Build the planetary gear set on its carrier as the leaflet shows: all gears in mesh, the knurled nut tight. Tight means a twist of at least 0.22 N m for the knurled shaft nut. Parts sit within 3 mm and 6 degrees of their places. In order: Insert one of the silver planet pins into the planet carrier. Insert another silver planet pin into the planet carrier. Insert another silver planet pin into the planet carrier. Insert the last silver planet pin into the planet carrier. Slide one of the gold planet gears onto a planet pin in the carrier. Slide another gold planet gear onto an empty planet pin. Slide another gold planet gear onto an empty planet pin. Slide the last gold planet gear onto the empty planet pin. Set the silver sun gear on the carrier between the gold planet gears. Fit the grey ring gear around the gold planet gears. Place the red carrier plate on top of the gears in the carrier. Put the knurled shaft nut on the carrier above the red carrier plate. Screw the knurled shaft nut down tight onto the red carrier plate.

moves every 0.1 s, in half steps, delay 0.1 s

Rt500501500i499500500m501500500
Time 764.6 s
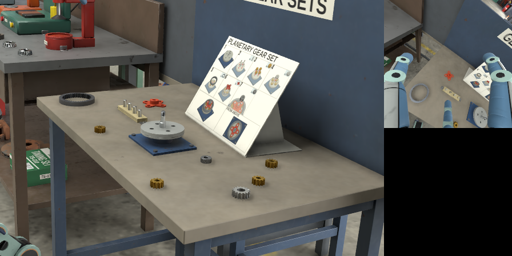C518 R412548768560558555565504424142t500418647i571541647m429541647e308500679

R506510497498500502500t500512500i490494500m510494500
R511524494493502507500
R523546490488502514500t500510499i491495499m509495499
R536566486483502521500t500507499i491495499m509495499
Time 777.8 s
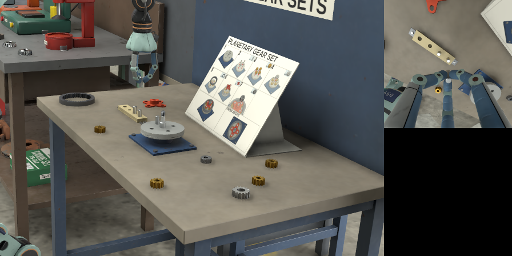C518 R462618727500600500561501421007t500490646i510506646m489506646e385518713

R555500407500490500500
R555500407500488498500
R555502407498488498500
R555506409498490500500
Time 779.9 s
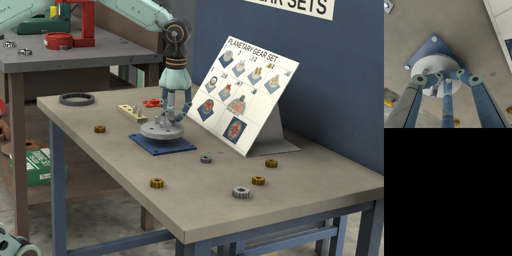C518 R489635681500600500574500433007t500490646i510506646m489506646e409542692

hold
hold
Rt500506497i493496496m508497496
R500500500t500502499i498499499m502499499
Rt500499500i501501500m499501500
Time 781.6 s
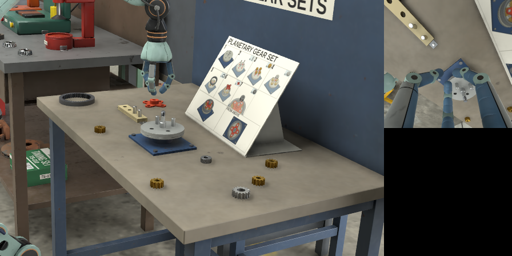C518 R471621712500600500574500433022t500481646i517509646m483510646e391523707

R447506591
R448518587
R451536580
R463560562
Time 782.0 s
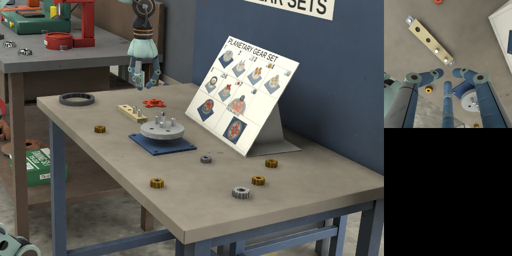C518 R461623729500600500574500433022t500481646i517509646m483510646e386520713

R476578542
R487576522
R495564507
R500546500
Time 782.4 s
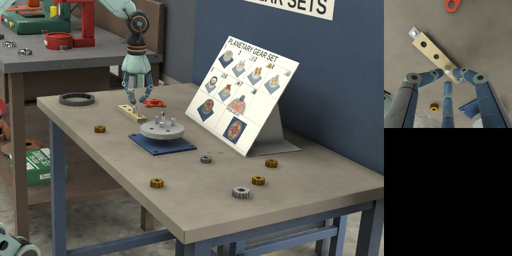C518 R456640737500600500574500433022t500481646i517509646m483510646e390525719

R500534500
R500518500
hold
hold
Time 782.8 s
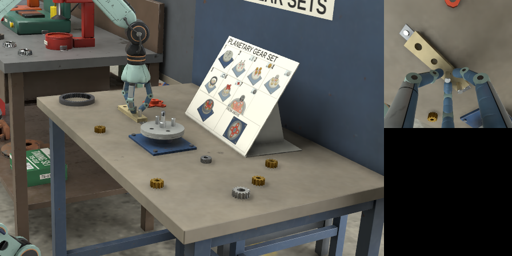C518 R456645737500600500574500433022t500481646i517509646m483510646e392527720

Rt500505500i496498500m504498500
hold
Rt500505500i496498500m504498500
Rt500505500i496498500m504497500
Rt500505500i496498500m504497500
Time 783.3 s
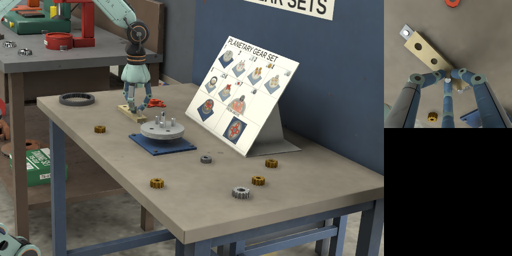C518 R456645737500600500574500433012t500487647i512507646m487507647e392527720

Rt500505500i496498500m504497500
Rt500501500i499499500m501499500
Rt500504498i496497497m506497497
Rt500507496i491495495m510494494
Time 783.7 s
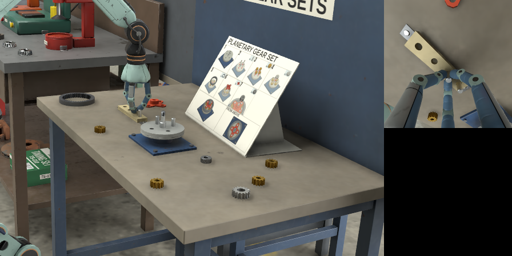C518 R456645737500600500574500433009t500489647i511506647m488507648e392526720

Rt500509494i489494493m512493492
R500496500t500509495
R500482500
R500464498t500508496m511494494
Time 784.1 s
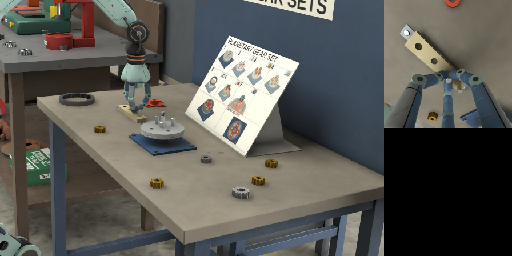C518 R456643737500600500574500433007t500490646i510506646m489506646e391526719

R501438494500498500500
R504418485500494500500
R509412468500484500500
R515420449500474500500
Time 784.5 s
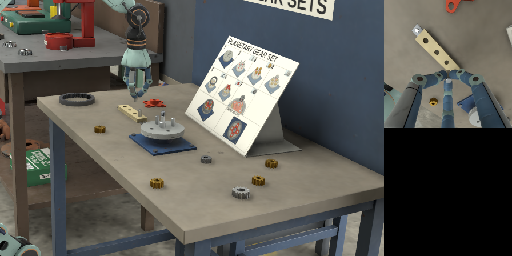C518 R457627733500600501578500437007t500490646i510506646m489506646e385519716

R520442432498470502500
R521464426498466502500
R523482422498464500500
R523492424500464500500
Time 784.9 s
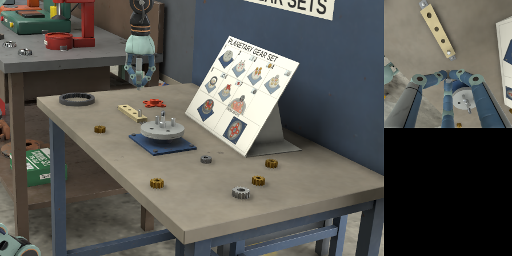C518 R461618720500600500590500456007t500490646i510506646m489506646e384517711

R523498422500464500500
R523500422498464500500
R521500424498464500500i490495495m510493494
R521502424498464500500
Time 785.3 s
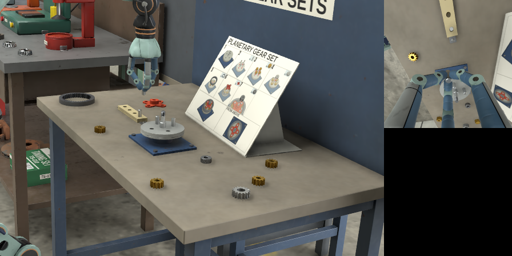C518 R466618701499600500599501485007t500490646i510506646m489506646e388519703

R521502424500464500500
R521504424500464500500
R523510422500464498500
R521520424498466498500
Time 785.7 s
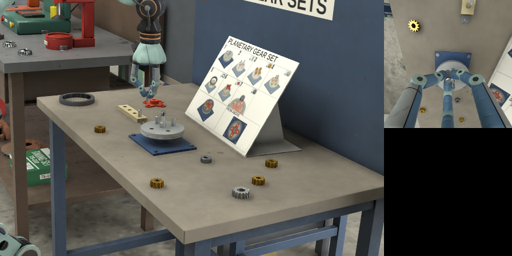C518 R471619684500600501599500512007t500489646i510506646m489506646e392522696

R518538435498470500500
R516552447498476500500
R509552468500486500500
R502540490500494498500
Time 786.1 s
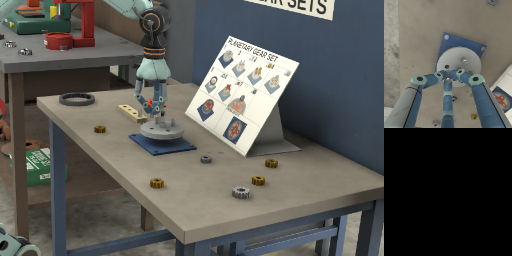C518 R474629672499600500595501530007t500489646i510506646m489506646e399528690

R500520500
hold
R500500500
hold
R500502500
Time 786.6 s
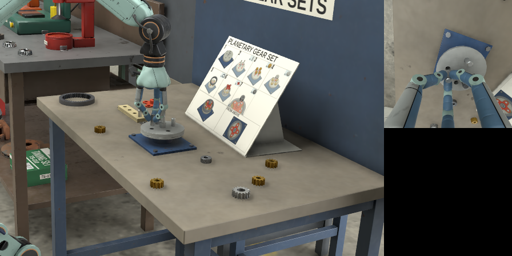C518 R474631672500600500595500531007t500489646i510506646m489506646e399529690

R498506502
R497510505
R498512502
R500514500
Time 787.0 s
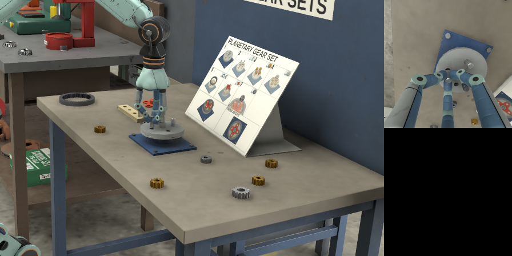C518 R474633673500600500595500530007t500489646i510506646m489506646e400530690

R500516500
R500518500
hold
R500504500
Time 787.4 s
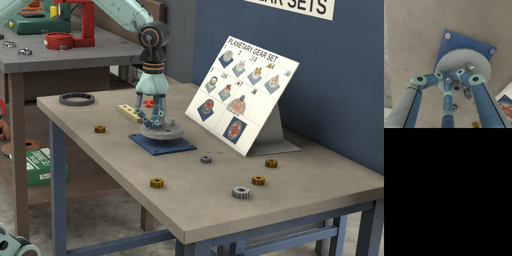C518 R474636673500600500595500531007t500489646i510506646m489506646e401531690

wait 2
R500502500t500506497i492496496m508495496
R500500500t500502499i497499499m503498499
Rt500499500i501501500m499501500
R500496500t500497500i503502500m497502500
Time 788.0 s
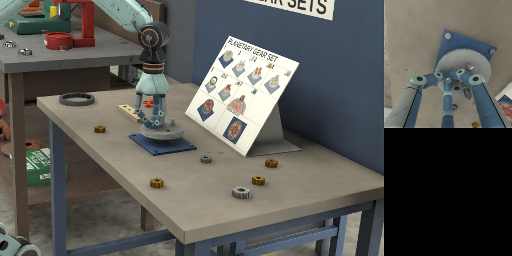C518 R474636673500600500595500530009t500488646i511506646m488506647e401531690

R500484500t500495500i504502500m496502500
R499466504t500493500i505503500m495503500
R495446523t500495500m497502500
R489434546
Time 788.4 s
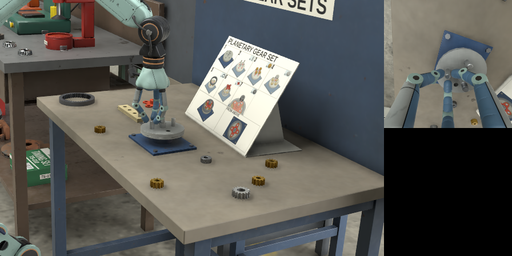C518 R474631674500600500595500530019t500483646i515509646m484509647e399529691

R482444571
R479466592
R477484603
R475494605
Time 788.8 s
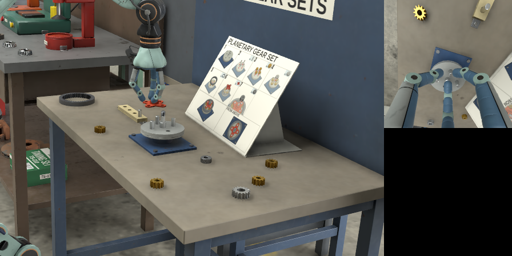C518 R469621693500600500595500530022t500481646i516510646m484509647e391521700

R475500605
R475504605
R477518601
R480534594
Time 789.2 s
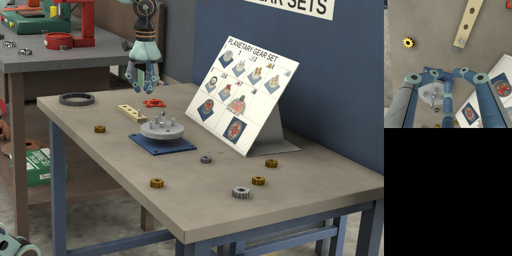C518 R464621713500600499595500530022t500481646i517510646m484509647e387519707

R483560575
R488578552
R494578527
R497566509
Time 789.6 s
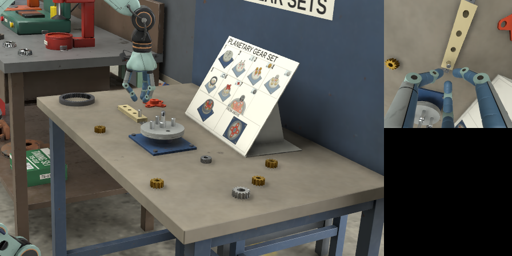C518 R461637728500600499595500530022t500481646i517510646m484510647e391524715

R498550500
R500534500
R500516500
R500506500
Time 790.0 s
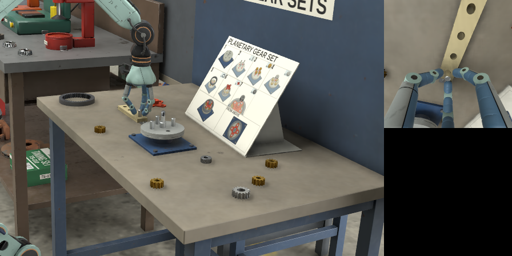C518 R461645728500600500595500530022t500481646i517510646m484510647e394528716

hold
hold
Rt500504500i496498500m504497500
hold
Rt500504500i496498500m505497500
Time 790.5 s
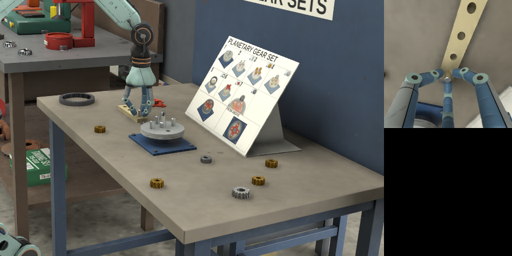C518 R461645728500600500595500530016t500484646i514508647m486508647e394528716

Rt500504500i496497500m505497500
Rt500504500i496497500m505498500
Rt500504500i496497500m505497500
Rt500501499i498499499m503499498
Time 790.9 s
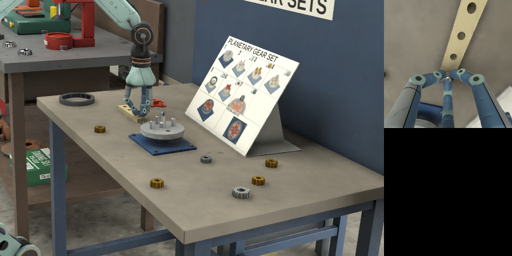C518 R461645728500600500595500530009t500487647i511506647m490506648e394528716

Rt500504497i494497496m507496495
Rt500507496i490495494m510494493
Rt500509496i489494493m511494493
R500498500
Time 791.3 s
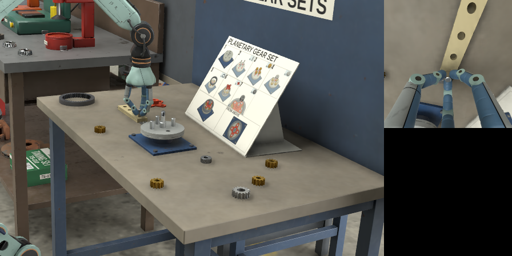C518 R461645728500600500595500530007t500488646i511506646m491505646e394528716

R500484500i490494494m510494494
R500464500
R500438500
R501418496
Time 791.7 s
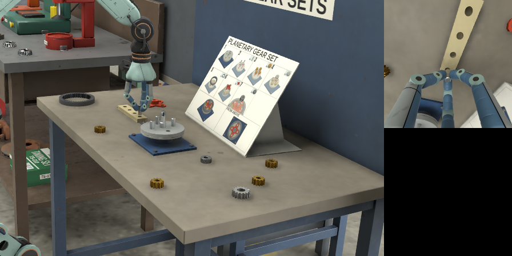C518 R461637728500600500595500530007t500488646i510506646m491505646e391524715

R509412478
R518420459500502502500
R529440435
R536462420500504500500
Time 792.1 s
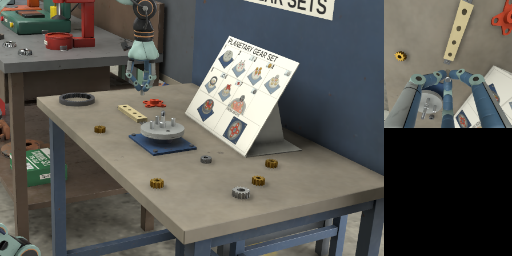C518 R464620720500600500595500530007t500488646i510506646m491505646e387520710

R539482409
R539494407498504500500
R540500405498504500500
R540500405498504500500
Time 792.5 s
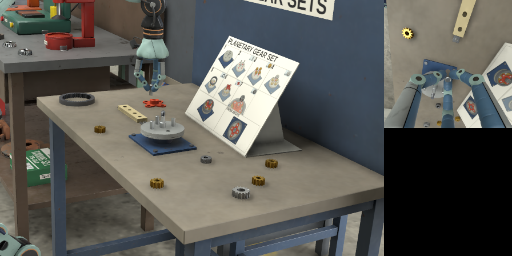C518 R473618700500600500596500527007t500488646i510506646m491505646e393523702

R540502405
R540504405500504500500
R541508407
R537516411500504498500
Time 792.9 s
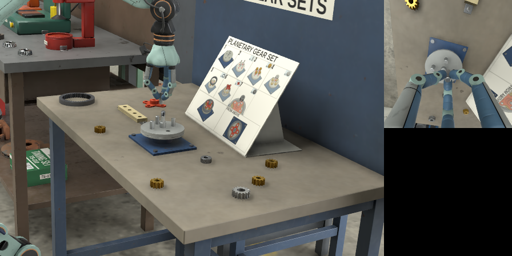C518 R482619679499600501597501524007t500488646i510506646m491505646e401531692

R527538435
R515558465
R506556489
R502540498
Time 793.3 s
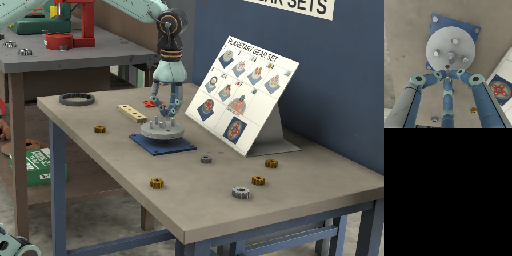C518 R486629670500600501597500523007t500488646i510506646m491505646e406538687

R500520500
hold
Rt500508496m509493495
hold
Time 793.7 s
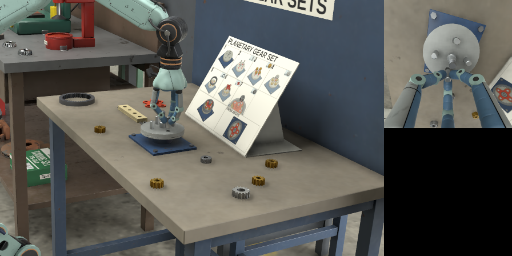C518 R486631670500600500597500523007t500488646i510506646m491505646e407539687

R500502500
R500506500498500500500
R500510500
R500512500
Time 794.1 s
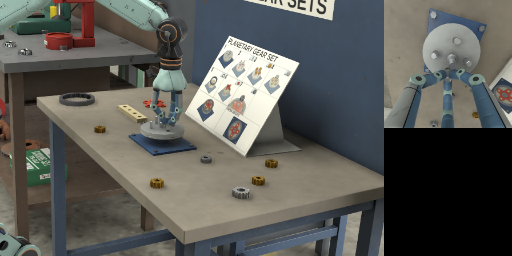C518 R486633669500600499597500523007t500488646i510506646m491505646e407539687

R500514500
R500516500
R500518500
hold
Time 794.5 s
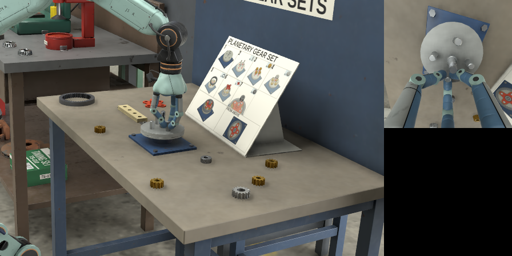C518 R486636669500600499597500523007t500488646i510506646m491505646e408541687

R500504500
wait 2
R500500500t500504498i495497497m505497497
Rt500499500i499500500m501500500
R500500500t500498500i502501500m498501500
R500496500t500496500i504502500m496502500
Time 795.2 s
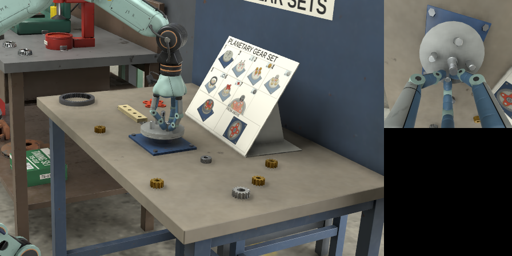C518 R486636669500600499597500523009t500487646i511506646m490505647e408541687

R500484500t500490500i509505500m489506500
R500466500t500485500i514508500m485509500
R494444503t500488500i511507500m488507500
R483430509t500494500m494504500
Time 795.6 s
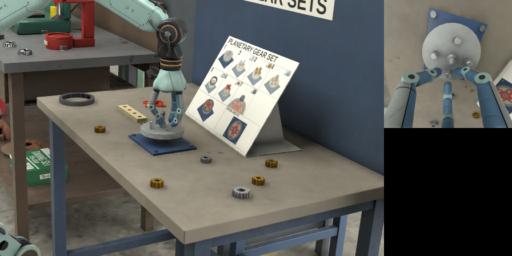C518 R486629670500600499597500523037t500473646i523513646m477513647e406538687

R455444523500498500500
R427468537i501500501
R410484546500496502500
R406494547500496502500
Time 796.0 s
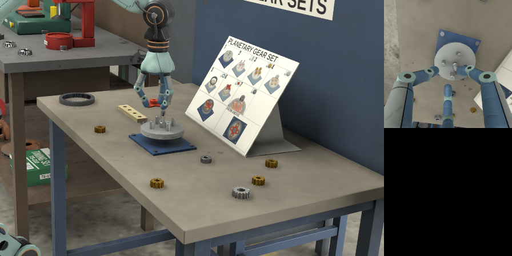C518 R472621677500600499597500525042t500471646i526515647m475514647e394523693

R408498544500496502500
R408500546500496502500
R408500546500496502500
R410504546500496502500
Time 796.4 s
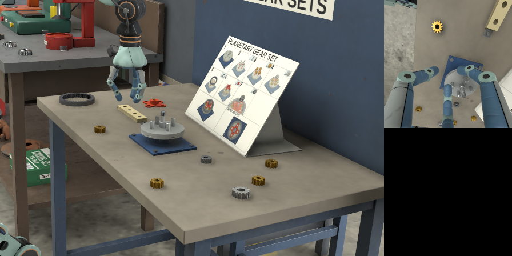C518 R451621687501600499596500528042t500471646i525514647m475514647e379512700

R410512546500496502500
R415524543500496502500
R443548527
R475568512
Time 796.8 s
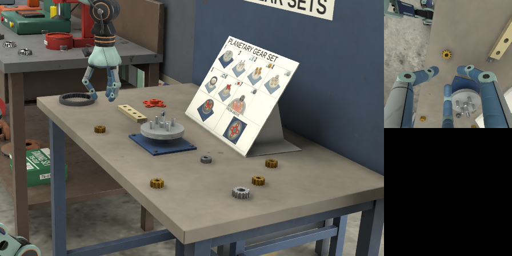C518 R434626695500600499595500530042t500471646i525514647m475514647e369507703

R494564503
R498544502
R498520500
hold
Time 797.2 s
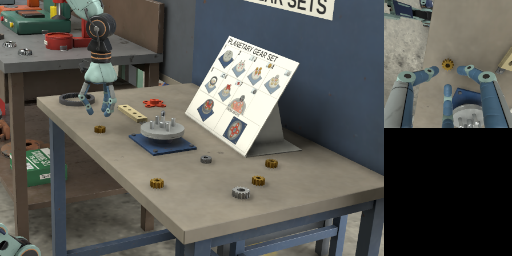C518 R433636696500600499595501530042t500471646i525514647m475514647e375510704

hold
hold
hold
R500504500500494500500
R500508500500486500500
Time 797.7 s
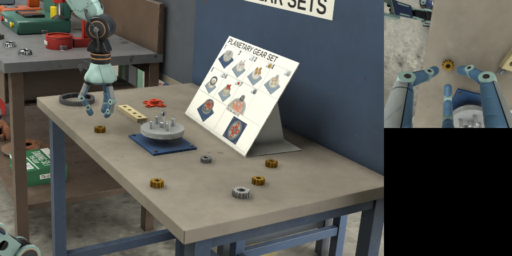C518 R433637695500600499595501532042t500471646i525514647m475514647e375510703

R500516502500478500500
R500522502502474500500
R498534500502476500500
R498540500502484500500
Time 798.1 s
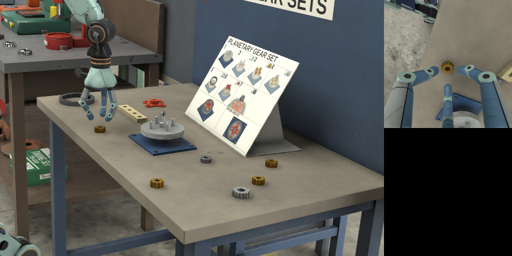C518 R433642696500600500588500548042t500471646i525514647m475514647e379512703

R500538500500492500500
R500532500
R500518500
hold
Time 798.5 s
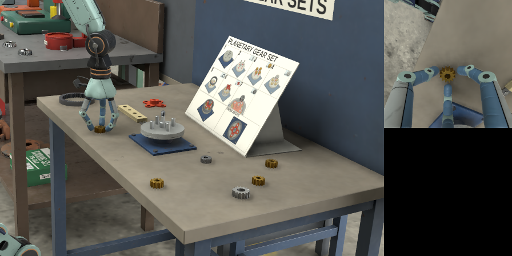C518 R433648696500600500586500551042t500471646i525514647m475514647e383515703

R500500500
hold
Rt500505500i495497500m505498500
hold
Rt500505500i495497500m505497500
Rt500505500i495497500m505497500
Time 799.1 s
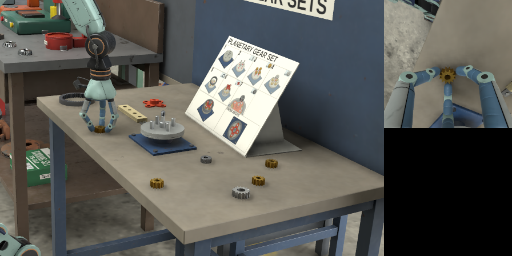C518 R433648696500600500586500551033t500475646i522512647m479512647e383515703

Rt500505500i495497500m504497500
Rt500501500i498499499m501499500
Rt500504498i493497497m506497497
Rt500508496i488494494m511494494
R500498500t500511495i485492492m515492492
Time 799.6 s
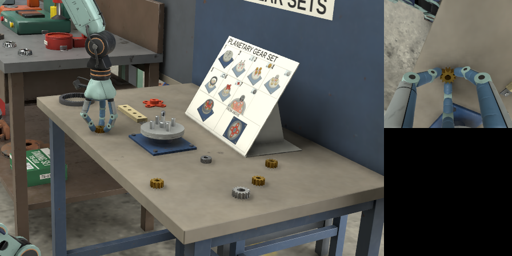C518 R433648696500600500586500551028t500478647i519511647m481511647e383515703

R500482500m514492493
R500462500i486492493
R500438500
R506416497
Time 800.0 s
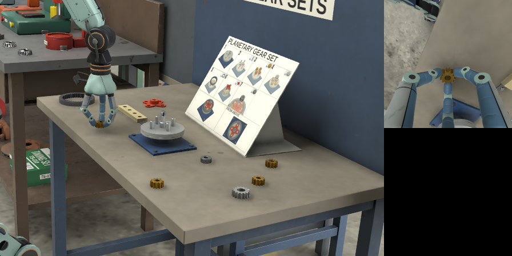C518 R433641696500600500586500551026t500479646i518510646m482510646e378512703

R521406489
R537408478
R556428467500498500500
R572450457
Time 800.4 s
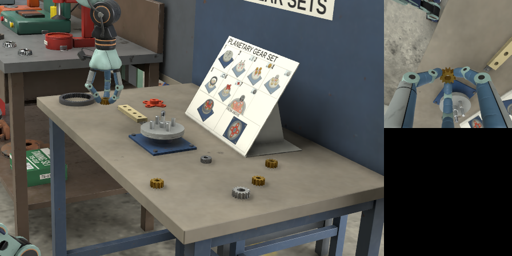C518 R441622691500600500586500551026t500479646i518510646m482510646e372508702

R586472451
R592490450
R591502448
R589512448
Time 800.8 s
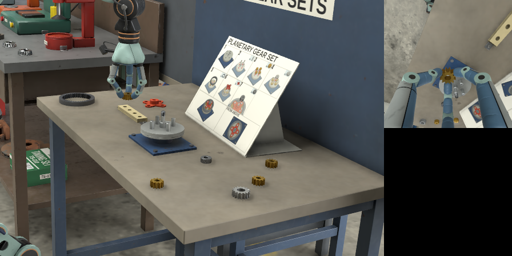C518 R460618680500600500586500552026t500479646i518510646m482510646e385516696

R578526456
R565538462
R539542478
R515538492
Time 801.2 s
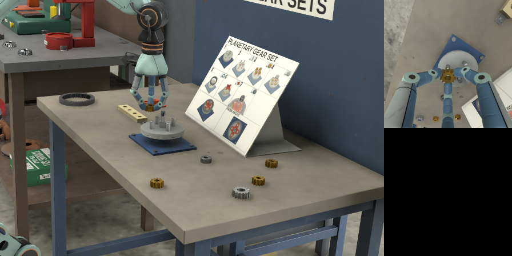C518 R474625672499600500586500552026t500479646i518510646m482510646e397527690

R502522500
hold
hold
hold
R498504502500502500500
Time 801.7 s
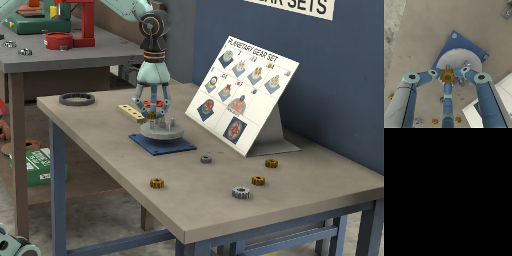C518 R474628672500600500586500552026t500479646i518510646m482510646e398528690

R498510502
R498512500
R500514500
R500518500
